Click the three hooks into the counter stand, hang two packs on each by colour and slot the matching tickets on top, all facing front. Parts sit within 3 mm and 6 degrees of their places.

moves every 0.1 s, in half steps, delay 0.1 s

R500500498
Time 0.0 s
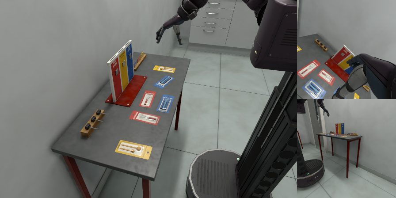C538 R522579451500600500404500526081t513490603i518589604m503590605r489590602l476588586e574512502

Rm500499500
Ri498500500m500484499r500491501l500498501
Ri496500500m500463488r500464495l502480506
Ri496500500m501452468r502446473l505455497
Ri497500500m502464463r502456456l506448473
Rm502483472l504466460
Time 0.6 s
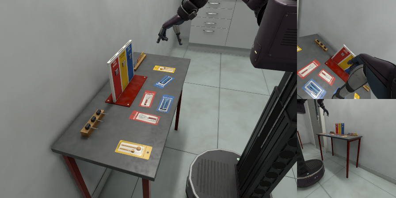C538 R522579451500600500404500526065t513490603i514589604m504545585r490544588l479555590e574512502

Rm501496488
Rm500498494l500500487
Rm500500496r500500498l501500498
Rr500500498l500500498 B502504505
B508513518
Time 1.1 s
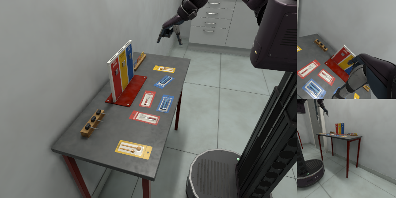C538 R522579451500600500404500526061t513489603i513589604m505536563r491533559l482532552e574512502

Rr500500498 B516526535
R492502488 B523537551
Rr500500498 B527546561
B528550566
B528550566
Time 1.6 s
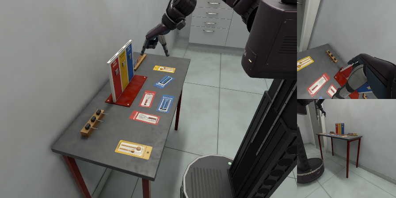C538 R502580417500600500400500510061t513489603i513589604m505537563r491533556l482533550e549511480

B526545560
B521535548
B515525535
B507512518
hold
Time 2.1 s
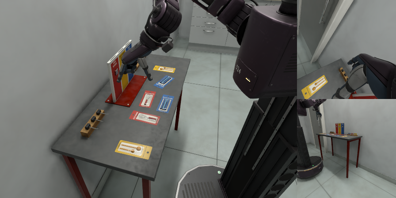C538 R487580376500600500400500491061t513489603i513589604m505537563r491533556l482532550e520511444

hold
hold
hold
hold
hold
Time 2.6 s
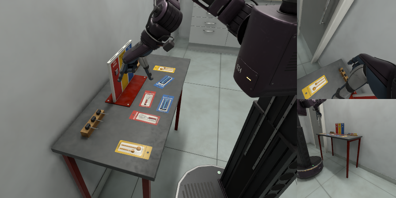C538 R488579378500600500400500491061t513489603i513589604m505537563r491533556l482532550e519512443

hold
hold
R488512512509488504500t500508501i500493501
R469528527519476505500t500512501i500489501
R452546542529464509500t500514501i500486501
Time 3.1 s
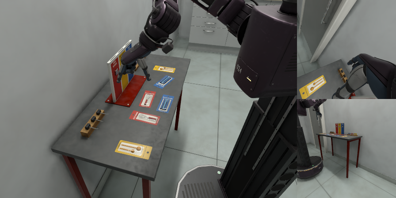C538 R487580378499600502401499488058t513491604i513587604m505537563r491533556l482532550e519512444

R444558553534458512500t500512500i500487500
R441566559538454517500t500512500i500487500e488556530
R441574559537454519500t500505500i500496500e488578543
R445578555533456520500t501520498i501482498m500500498r500501498l501501498e494588546
R447582556531458520500t500503500i500497500m500500499r500501500l501500500e500590545
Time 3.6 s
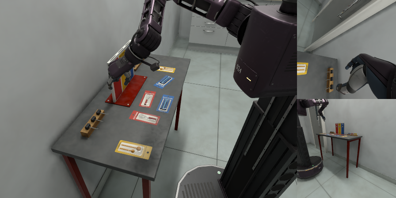C538 R471596393481594529413498452030t513510605i513567605m505537563r491533556l482532550e516525451

R450586552529460521500t500502500m500500501e506592544
R450588550524460525500i499505501m500500501r500500501l500500501e513594541
R452594550522460526500
R454598551520462526500
R455602549518464526500
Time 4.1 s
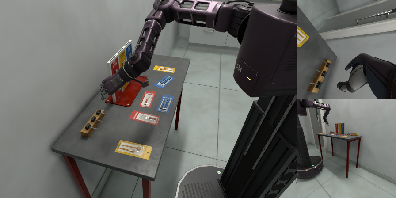C538 R455621409448576538440498420023t513514605i513564606m505537562r492534556l482533550e518548461

R457602547515466527500
R460596544514468527500
R465588538510470524500
R477568528507478518500
R486548522506486511500
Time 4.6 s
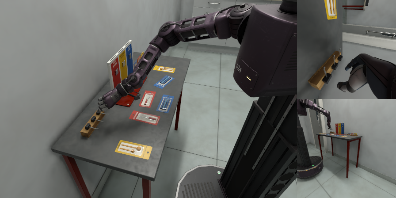C538 R443646421423558527466499406023t513514605i513564606m505537562r492534556l482533550e524575462

R494522511
R499506504
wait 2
R503498496
hold
R496506497e497508493
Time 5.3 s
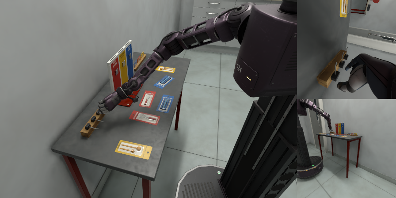C538 R441651423420554525470500405023t513514605i513564606m505537562r492534556l482533550e529585460

R484520499500498500500e502532478
R479530502t500506500i500494500e506544468
R485532505e500534467
R491520503502502500500i500494500e496516477
Rt500505500i500494500e496506489
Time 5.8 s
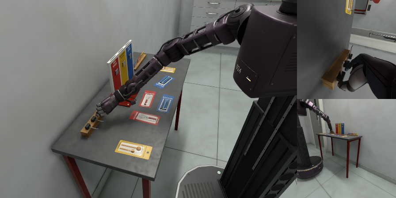C538 R438656424420555524471500404018t513518605i513560606m505537562r492534556l482533550e529592455

R500500498t500504500i500494500
Rt500499500i500494500
Rt500504499i500494498
Rt501512497i502488496m500500498r500500498l500500498
Rt502520494i503484494m500500497
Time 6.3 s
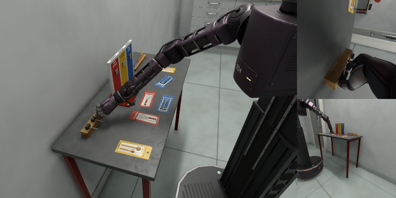C538 R437658424420554525470500404014t513519605i512555606m505537562r492534556l482533550e528592453

Rt502520494i503484494r500500497l501500498
R503498496t502520494i503483494m500500497l501500498
R505496495m500500497r500500498
Rr500500498l500500498
Rm500500497r500500498l500500498
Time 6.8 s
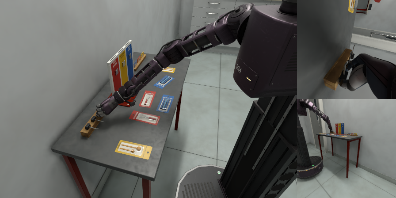C538 R437657424420554525470500405012t513521604i514554605m505537558r492534552l483533547e529593453

hold
Rm500500498r500500498l500501498
R503496496m500500498r500500498
R503482496e514508511
R501462492498498502500e506490521
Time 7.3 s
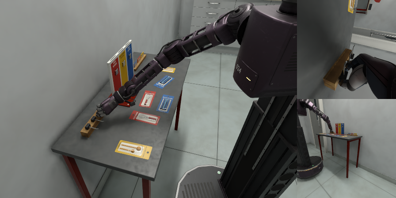C538 R437657424420554525470500405012t512521604i514554605m505537555r492534549l482534545e529593454

R508450499t503518495m500501499r500501499l500501499
R524444514502500500500
R547442533
R569440545
R584436552t503519495r500501499l500500499
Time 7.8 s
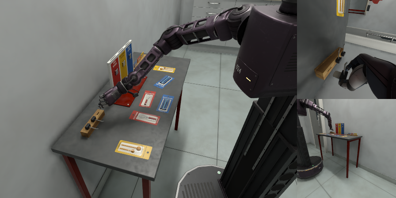C538 R444644428420554525471501404012t513521604i514554605m505538553r492535548l482535543e529580465

R591438549500500502500
R596440542
R599442536500500502500
R602444532500500502500
R604448531
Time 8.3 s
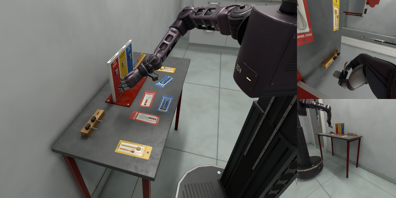C538 R469629440419553525470500404012t514521605i514554605m505538553r492535547l481535543e548564485

R595446535500500502500
R569440547502500502500
R524442557502500502500
R461460560502500502500
R420478553
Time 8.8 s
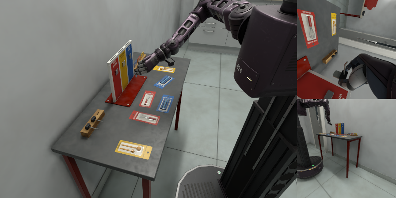C538 R485614453418552526470500405012t514521605i514554605m505538553r492535547l481535543e572552493

R416488538
R434492527
R445490523
R454492518500500502500e469508492
R463496514e471498493
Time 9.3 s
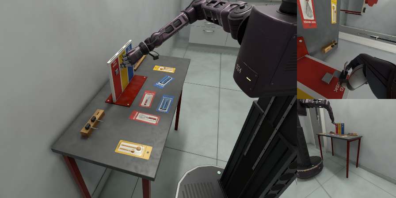C538 R466612462419552526470501405012t514521605i514554605m505538553r492535547l481535543e564555492

R476496508e476494496
hold
R500500498500500500500
R503498496
hold
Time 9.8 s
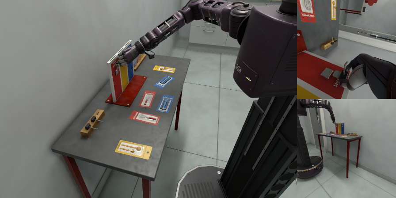C538 R462611464418551526470500405012t514521605i514554605m505538553r492535547l481535543e559555490

hold
hold
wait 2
R501502494
hold
R501500496
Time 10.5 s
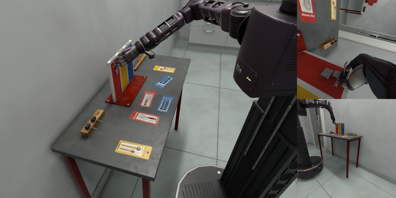C538 R462611464418551526470500405012t514521605i514554605m505538553r492535547l481535543e560555490

hold
hold
R491500503504500503500
R482502509506500503500
R484504507
R491504503
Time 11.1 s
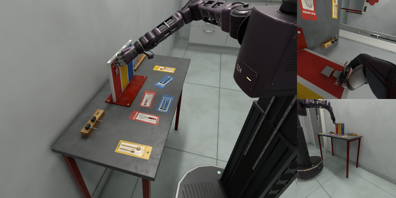C538 R460612465417549527470502405012t514521605i514554605m505538553r492535547l481535543e558555490

R498508498
R500510498500500498500
R500512498
R501514496499500496500
R501516496499500496500
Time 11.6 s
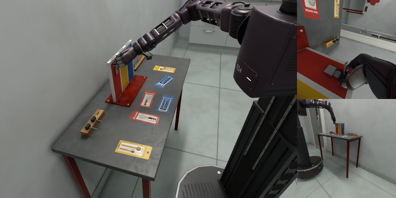C538 R459614466418550527470503405012t514521605i514554605m505538553r492535547l481535543e556555489

R501514496
R503508496500500498500
hold
hold
R501506496t502514496i501487496r500501500
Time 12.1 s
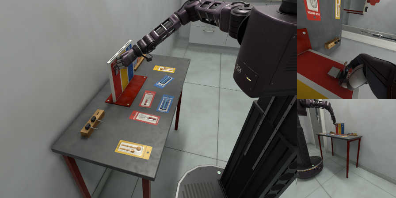C538 R459617466419552527470503405012t514521605i514554605m505538553r492535547l481535543e555555489

R501512496t501505499i500495499r500501500
R500510498t500499500i500501500r500499500
R502504498t500497500i501503500r500499500
Rt500495500i501505500
Rt499492500i500509500m500499504r500499503l500499503
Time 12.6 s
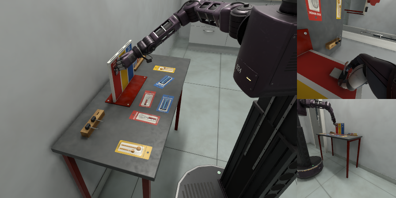C538 R459619466419552527470503405015t514519605i514557606m505538553r492535547l481535543e554556488

Rt499495500i499507500m500499506
Rt499498500m500499506r500499506l501498505
Rt499501500i499500500m500500505l500499502
hold
Rm500500502r500500502l500500501
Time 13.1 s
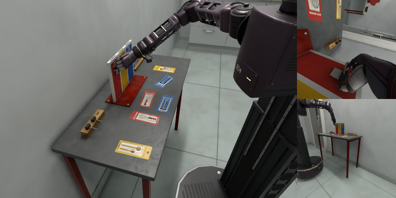C538 R459619466419552527470503405024t514514605i513564606m505537560r492534553l482533547e554556488

R501496496r500500502l501500503
R501488496m500500501
R501476496t499500500
R502470498
R502470500498500500500
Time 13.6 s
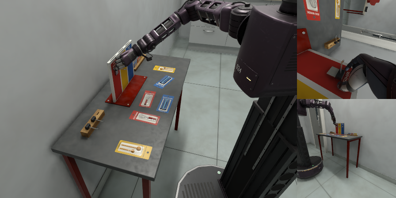C538 R459615466419552527470503405023t513515605i513564606m505537562r492534555l482533550e555555489

R506478513496500497500
R508492524496500497500
R510504526
R509512520498500500500
R505518509498500500500
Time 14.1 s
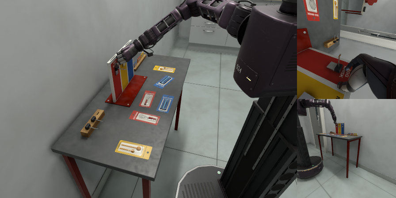C538 R461613471420554526470501405023t513515605i513564606m505537562r492534555l482533550e556550490

R502524502
R500526498
R500528498
R500534500i501501500
R498540502i502501500
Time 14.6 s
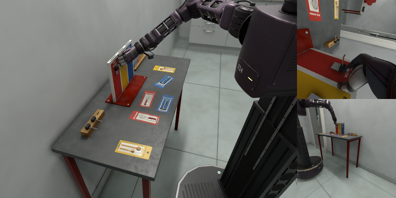C538 R461616471418552525470498405023t513515605i511563605m505537562r492534555l482533550e555552489

R498540500
hold
Ri503501501
R500538500506500489500
hold
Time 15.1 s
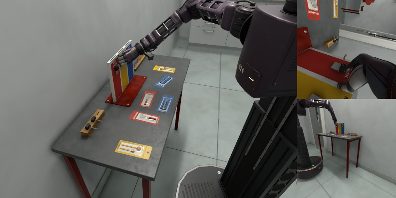C538 R461616472417551524470496405023t513515605i511563605m505537562r492534555l482533550e554553489

R500536500i504502501
R498518498
R503500496
R518486489
R536474480i504501501
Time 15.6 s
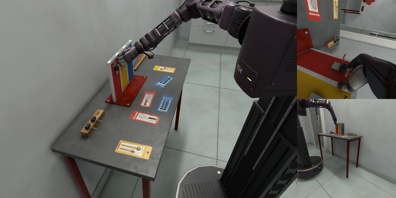C538 R461616472419554524470498405023t513515605i513564605m505537562r492534555l482533550e555552489

R537476476
R524488478i499499500
R514500480i497499500
R512502480i497499499
R512502480
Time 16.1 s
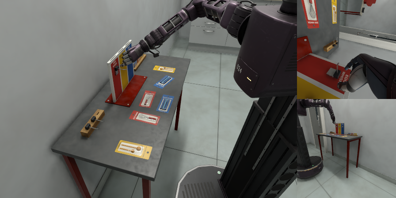C538 R468612467420554525470500405024t513514605i513564606m505537562r492534555l482533550e564552492

R514500478
R514500478
R514502478e508504501
R512500476
R512502476
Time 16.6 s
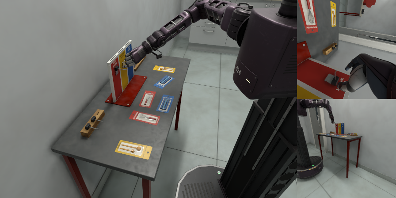C538 R471611462420555524471499404023t513514605i512564605m505537562r492534555l482533550e567554492

R516508466e500500500
R521506451
R528506436
R531504430
R518518420
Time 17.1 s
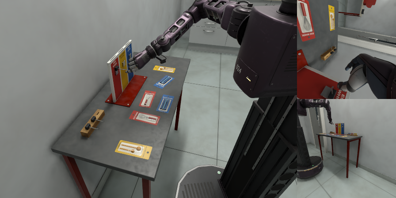C538 R477614452420554525470500405023t513514605i512564605m505537562r492534555l482533550e566553492

R501534401e431520479
R478552395
R458560403
R438562416
R426566428
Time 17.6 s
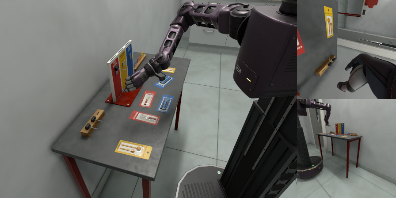C538 R472626427420554525470500405023t513514605i512564605m505537562r492534555l482533550e546560485

R413570440
R405570453
R403566462
R404562469e456556417
R423548478e467550425
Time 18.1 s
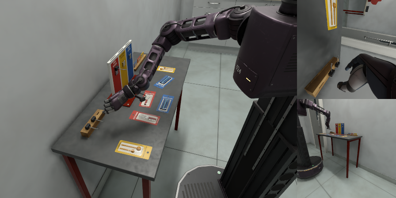C538 R448644413420554525470500405023t513514605i512564605m505537562r492534555l482533550e526575465

R444534484e484540444
R469520492e494528466
Re498512487
hold
R502498500
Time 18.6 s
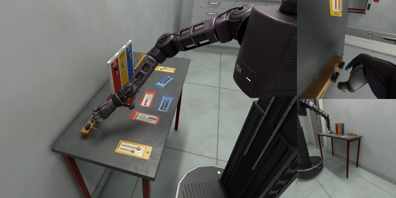C538 R437651410420554525470500405023t513514605i512564605m505537562r492534555l482533550e521584452

hold
Re494494499
Re487484494
Re481476491
Re480474488
